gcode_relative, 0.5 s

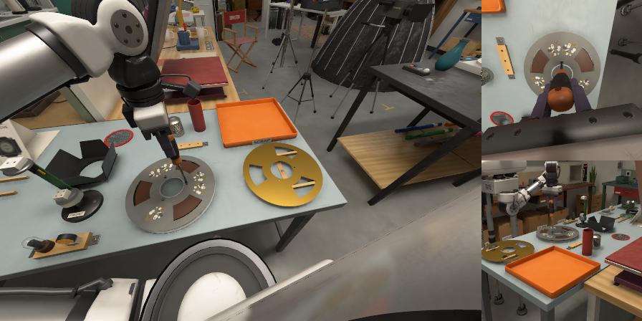R 559 34 185, 1 1 -100, -100 -4 -1, 31. Base. Camera 242 -28 453, 61 -23 -76, -36 -93 0

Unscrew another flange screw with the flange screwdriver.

G91 G1 X-1.7 Y-0.2 Z0.1 A-0.5 B0.2 C59.4 S21.7
